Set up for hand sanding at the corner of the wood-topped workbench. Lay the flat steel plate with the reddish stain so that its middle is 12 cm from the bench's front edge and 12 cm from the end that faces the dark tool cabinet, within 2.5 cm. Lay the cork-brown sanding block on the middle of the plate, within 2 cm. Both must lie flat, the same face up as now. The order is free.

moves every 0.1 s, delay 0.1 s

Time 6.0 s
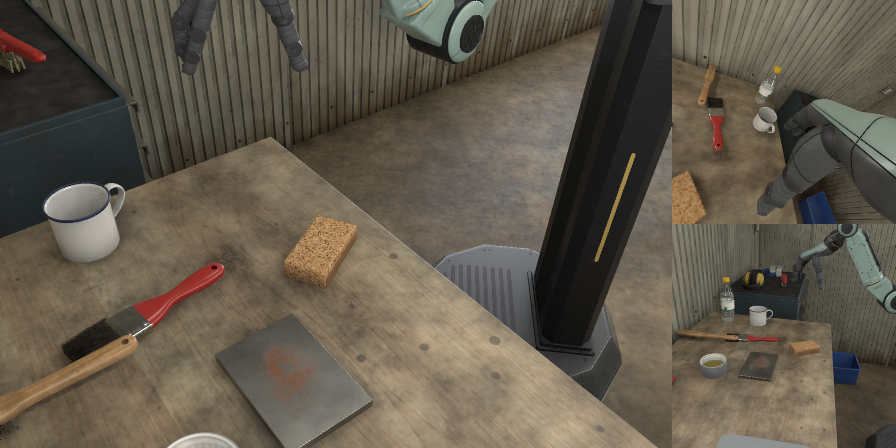C539 R469590439496600496400496492115t519487648i527625649m505626650r484626645e540599489

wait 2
Ri501500500m501500500r500488501
Ri502500500m502500500r500451492
Ri503500500m502500500r502430465
Rm502500500r503440438
Rr504472445
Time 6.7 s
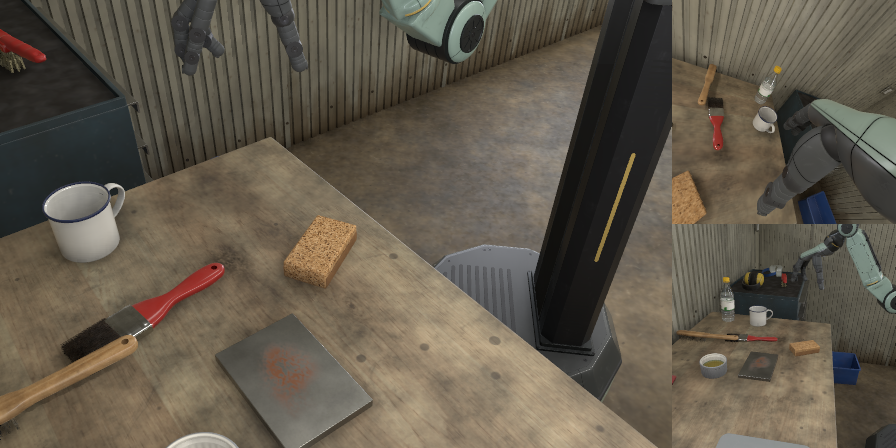C539 R469590439497600496400496492115t519487648i530625649m507626650r484563624e540599489

hold
Rr500500491
Ri500499500
R503503498499501500500t500504501i500494501m500496500
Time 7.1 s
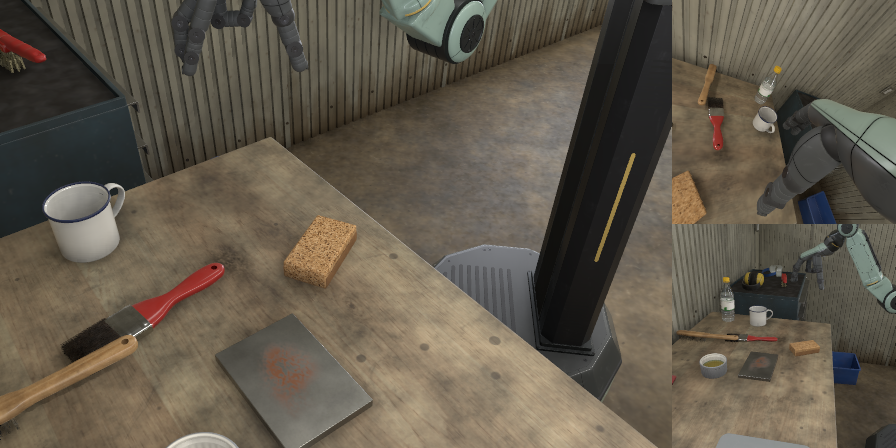C539 R469590439497600496400496492115t519487647i530625649m508626650r487548581e540599489

R506508496498502501500t500507501i500491501m500493500
R512516492495504501500t500510501i500489500m500490500
R517523489492507502500t500510500i500489500m500489500
R519527487490509503500t500510500i500497500m500489500
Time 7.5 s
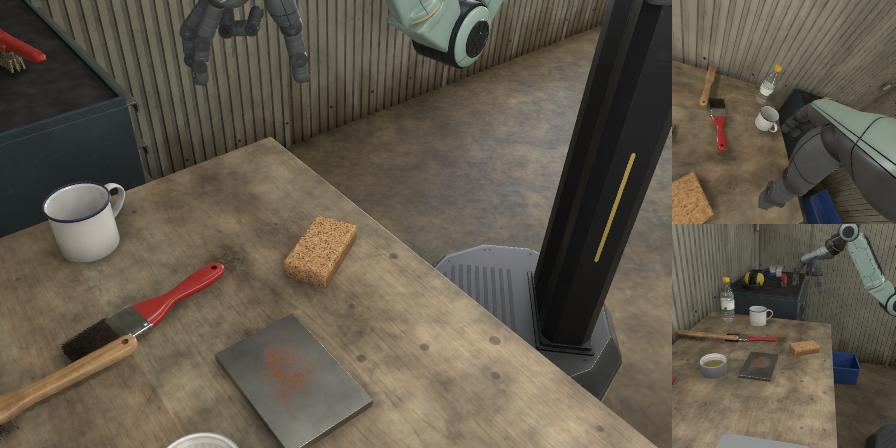C539 R473595436495599490400495498100t520496649i530613650m508617650r487548580e547605490

R520528487488510503500t500504500i500497500m500495500
R520528487488511503500i501500500m501500500
R519528488488511503500t500508501i500495500m500497500r500500498
R518528488488511503500t500502500i500499500m500498500r500500499
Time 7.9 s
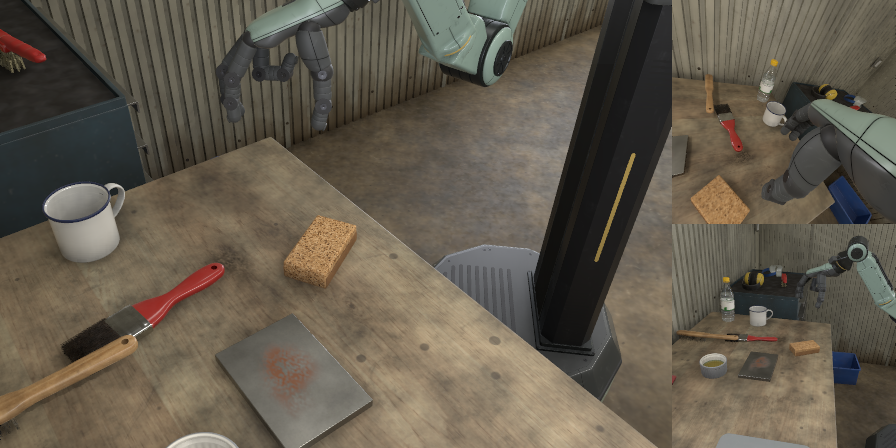C539 R481607430487596475402491515089t520502649i531609650m508610650r487548580e559615496

R517528488488511503500t500506500i500497500m500497500
R518530488487511503500t500514499i500493500m500493499r500500497
R519533488487511503500t500498500i500501500m500499500r500500501
R518535488489509503500i500502500m500502500
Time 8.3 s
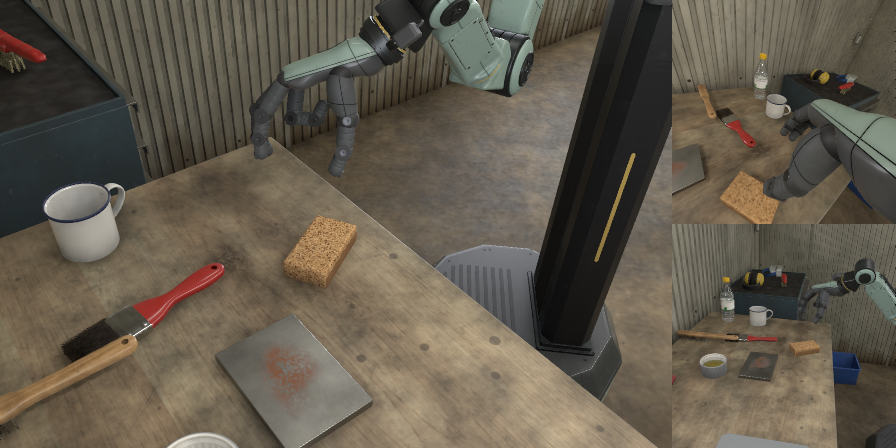C539 R489620424477589460406491533071t520513649i531603650m508604649r487548578e570622502

R517534489491507502500i500504500
R513529492494505501500
R508521494
R503512497
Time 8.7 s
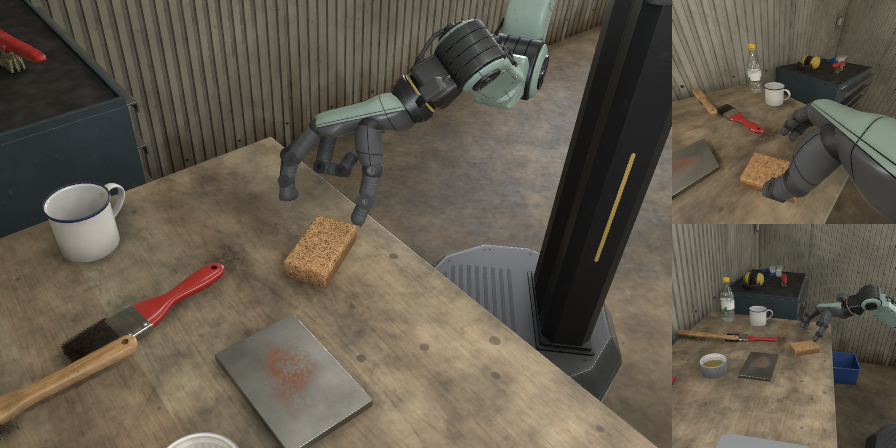C539 R495633419470583453410493543084t520504649i531607650m508608650r487548580e576625507

R501505499
hold
hold
R500501501t500498500i500501500
R500506502t500502500i500499500m500498500
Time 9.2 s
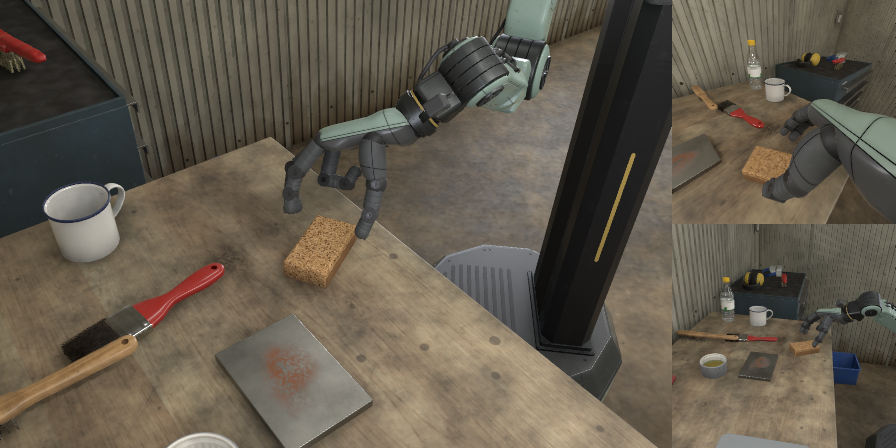C539 R496636418471583452410493543084t520504649i531607650m508608650r487548580e577626507

R500513502t500506500i500497500m500496500r500500499
R500519502t500499500i500500499m500499500r500500499
R499521502t500501500i500499500r499500500
R499518501m500501500r500500501
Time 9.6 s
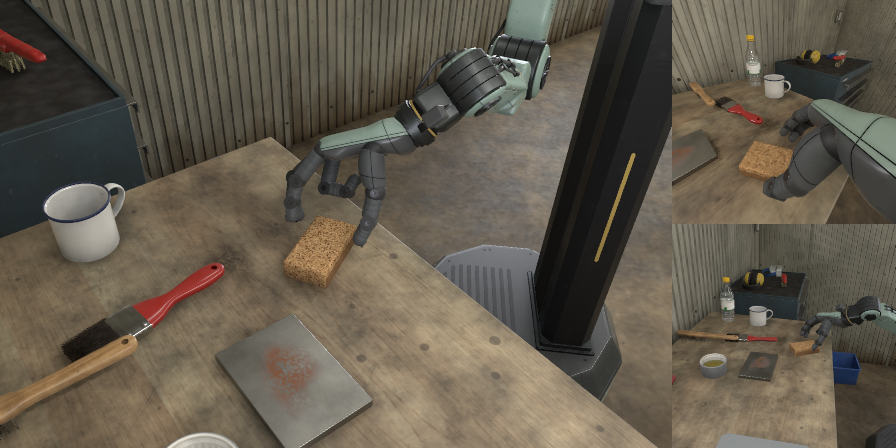C539 R495641419471583452410493543079t520507649i531605650m508605650r487548579e577626509

R500513501
R501506501
hold
hold
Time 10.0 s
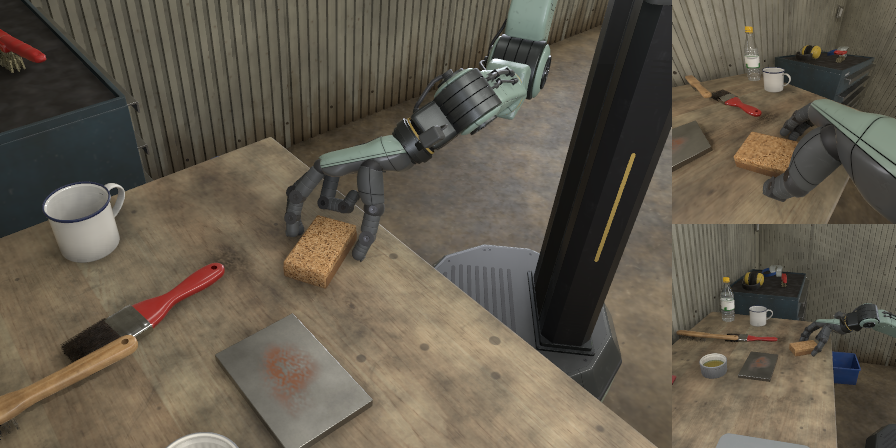C539 R495647420471583452410493543080t520507649i531605650m508606650r487548580e578627511

hold
Rt500502500i500497500m500496500
Rt500505500i500494500m500493500
Rt500508500i500491500m500490500
Rt500510500i500490500m500489500
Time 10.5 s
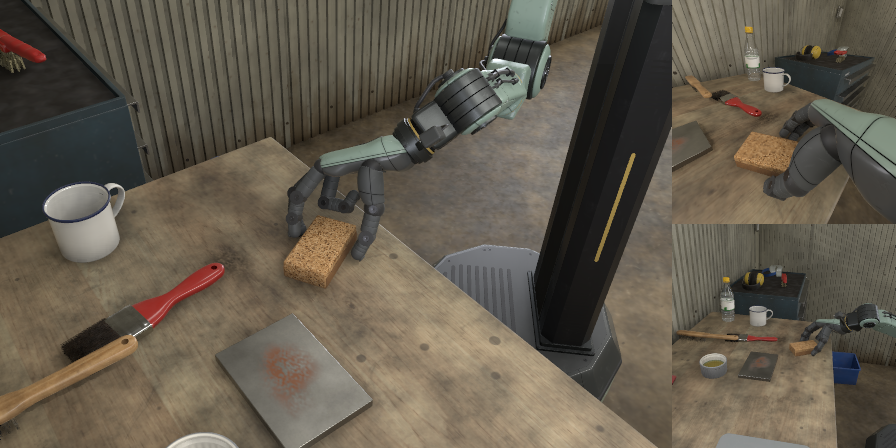C539 R495647420471583452410493543072t520510649i531601650m508601650r487548580e578627511

Rt500509500i500490500m500494500
Rt500508500i500495500m500495500
Rt500501500i500499500m500499500r500500499
Rt500507499i500497499m500496499r500500497
Rt500513498i499494499m500494498r500500496
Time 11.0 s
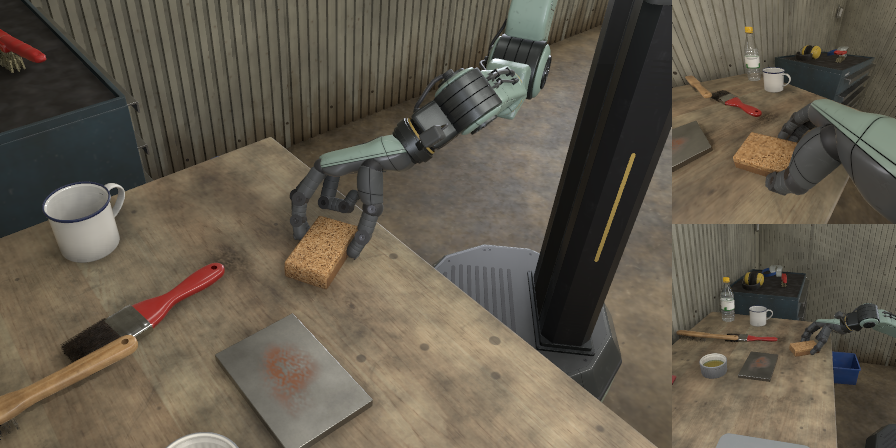C539 R495647420471583452410493543060t520515649i531594650m508594650r487548580e578627511

Rt501514498i499493499m500493498r500500496
Rt501516498i499491499m500491499r500500496
R500500500r500500497
Rr500500497
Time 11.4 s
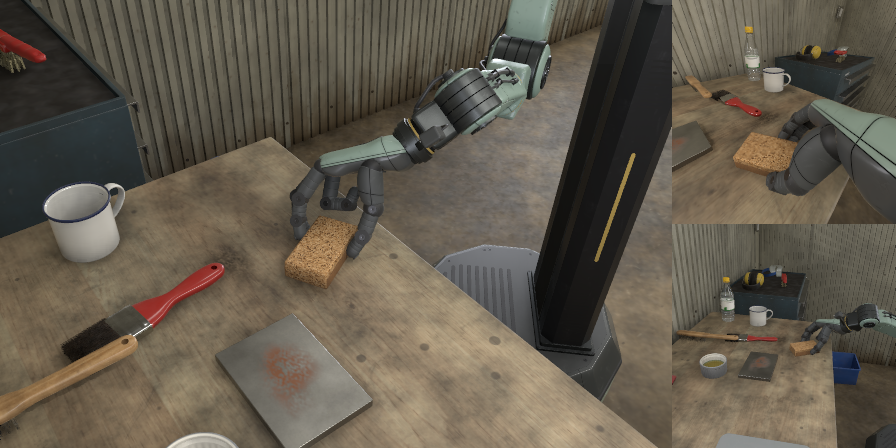C539 R495647420471583452410493543057t520517649i530593650m508593650r487548574e578627511

Rr500501497
hold
R500496499t501516498r500501497
R499489496
R497482490500497500500r500501497
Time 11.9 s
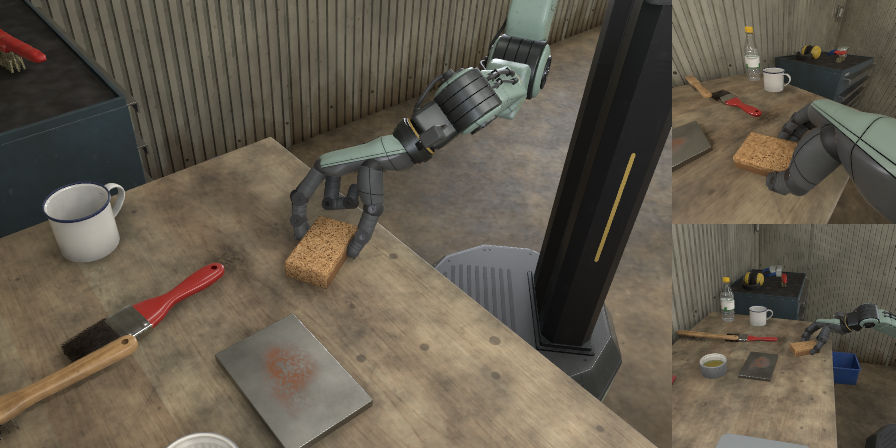C539 R495646419471583452410493543057t520517649i530593650m508593650r487550570e578627510

R495478483500492500500
R493479478500487500500
R492484475500484500500r499501499
R492489475500483500500
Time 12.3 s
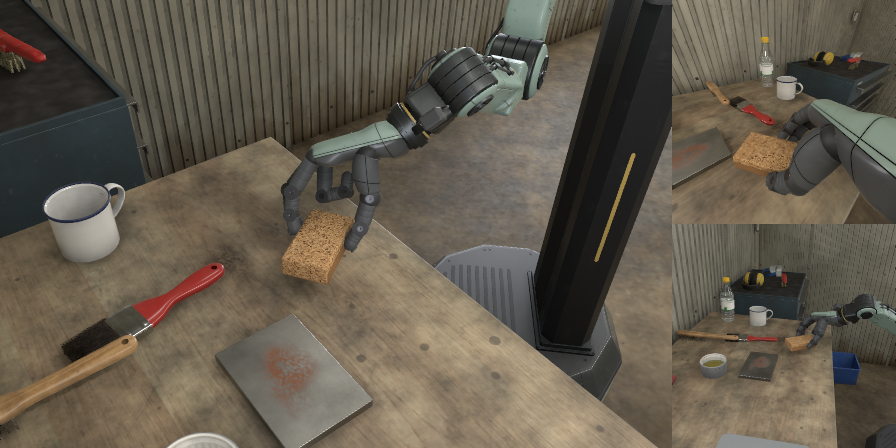C539 R493637411478583449405493529057t520517649i530593650m508592650r487551568e573624505

R493493475500483500500
R493496476499483500500
R493497477499483500500
R492498477499483500500
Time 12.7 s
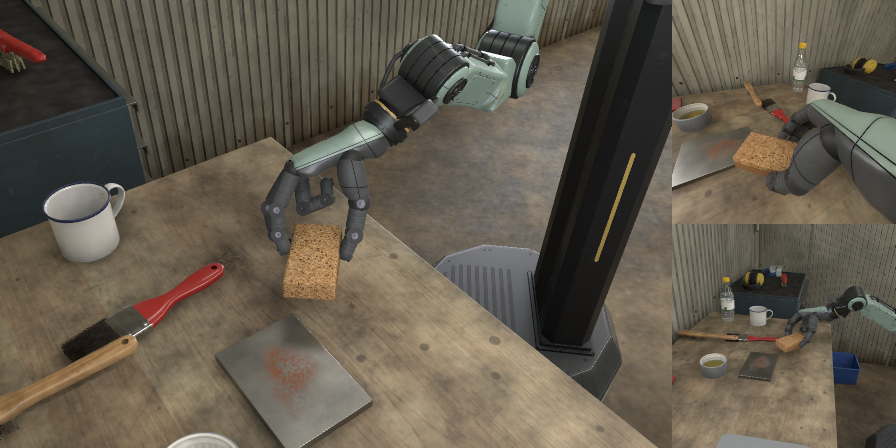C539 R491634399492583445400493504057t520517649i530593650m508592650r486551567e567621501

R493499477499483500500
R493500477500483500500
R493501476500483500500
R492501475499483500500
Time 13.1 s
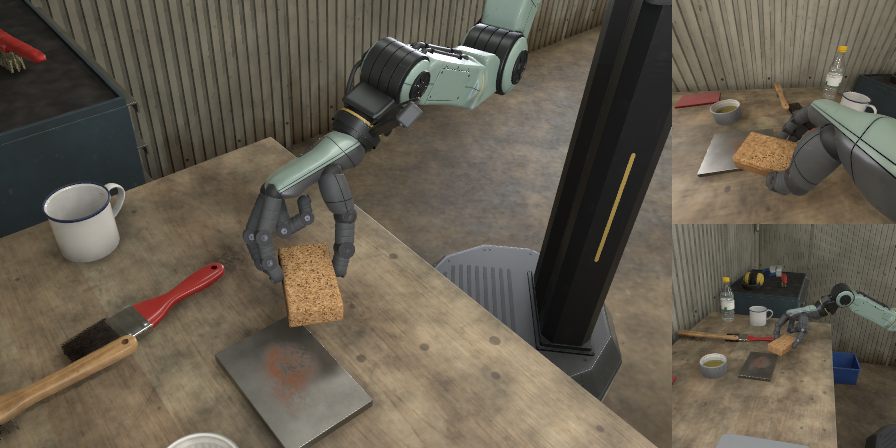C539 R488634389507584446403493478057t520517649i530593650m508592650r486551567e560615496

R492502474499483500500
R491505473499484500500
R492507473499485500500
R493509474499487500500
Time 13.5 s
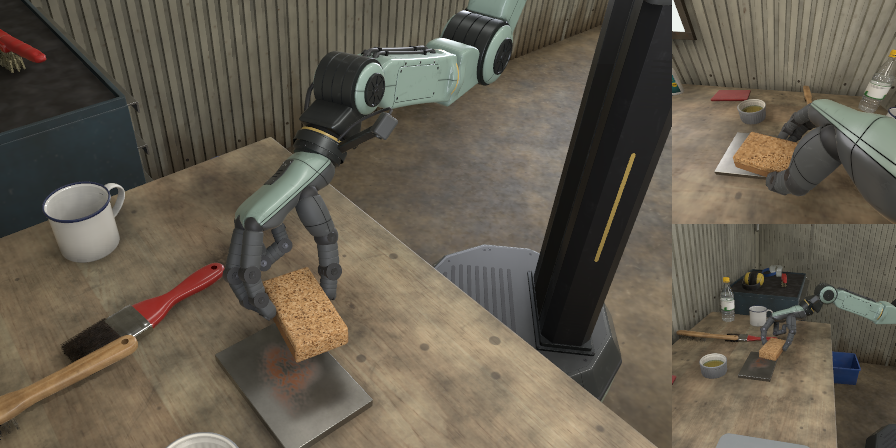C539 R485636377521583449412493454057t520517649i530593650m508592650r486551567e550605488

R494513479499492500500
R495517483
R498515490
R500511495
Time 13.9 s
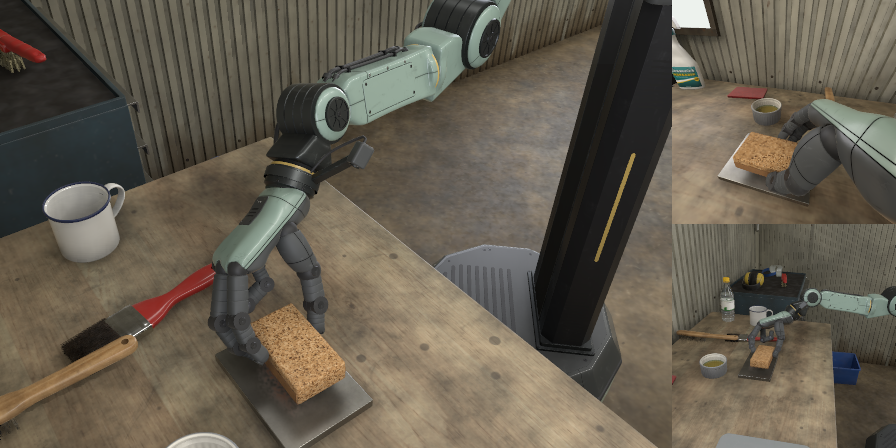C539 R483642368526583451417493445057t520517649i530593650m508592650r486551567e545597482

R500507499
R500502500500500500500
hold
hold
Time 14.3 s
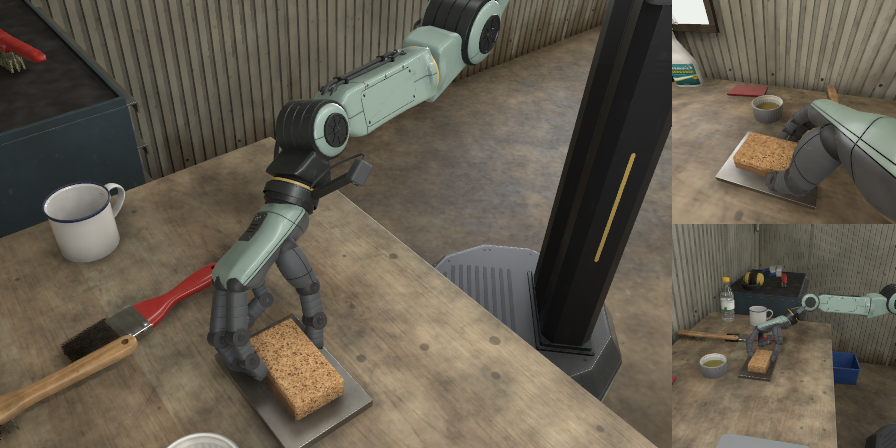C539 R483644367526583450417493445057t520517649i530593650m508592650r486551567e545596482

Rt501508499i500496500m500496499
Rt499500500i500499500m500499500
Rt500499500i500501500m500501500
hold
Rt501500500i500501500m500501500
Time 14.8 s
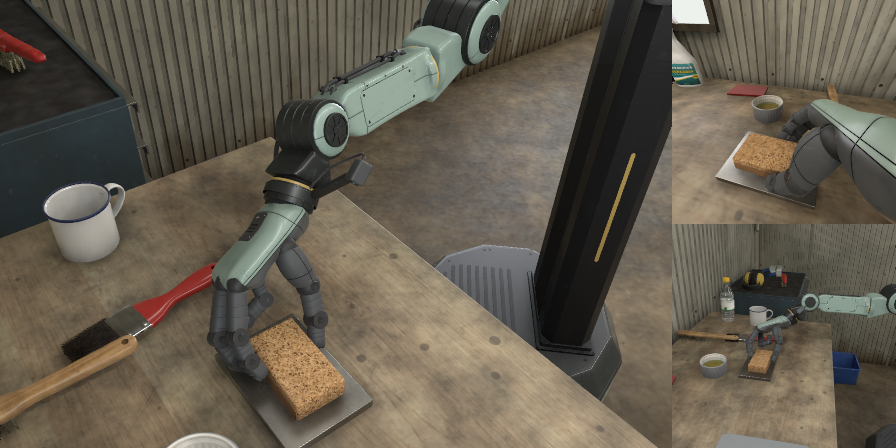C539 R483644367526583451417493445061t520514649i531594650m509594650r486551567e545596482

R500500501t500499500i500502500m500501500
R499500502t500496500i500505500m500506500r500500501
R498500502t500492500i500508500m500510500r500498506
R498500502t500491500i500510500m500512500r501497508
R498500502499500499500t500490500i500511500m500511500r501497508
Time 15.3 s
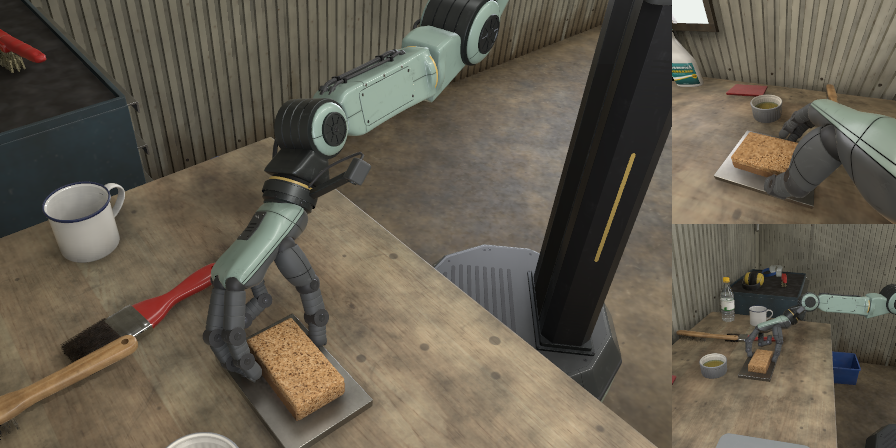C539 R482644368526583450417493445077t520507649i531602650m509603650r486549572e545597482

R498500503t500490500i500511500m500510500r501499506
R498500503t500489500i500511500m500510500r500500504
R499500503t500489500i500511500m500511500
R499500503t500490499i500511500m500511500r500500502
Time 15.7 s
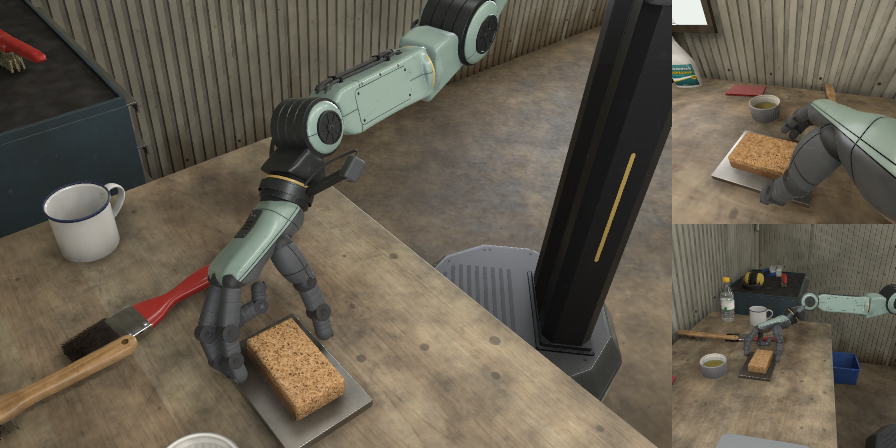C539 R481644369527582450417493445104t520494649i531617650m509617650r487548579e544597483

R498500502500499499500t500493499i500508499m499509500r500500501
R498501501
R499503501500500500500
R500506501
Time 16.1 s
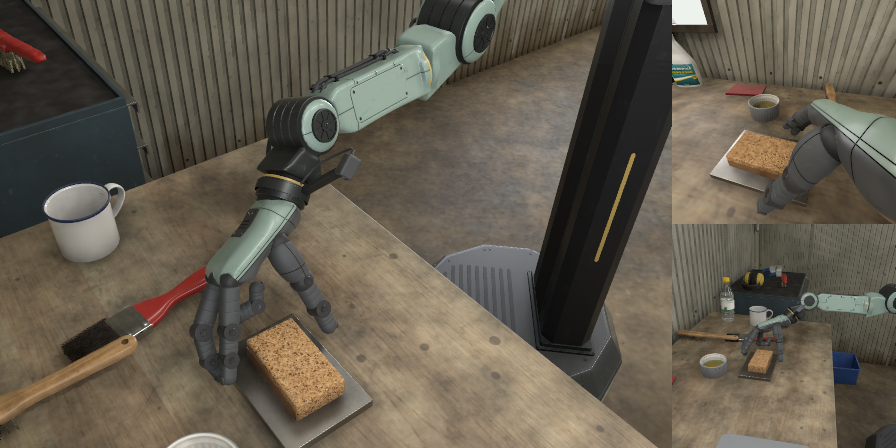C539 R481645370528582450417494444115t520487647i531625649m508625650r487548580e543597484

R501508500
R501508500
R500506500
R499504500
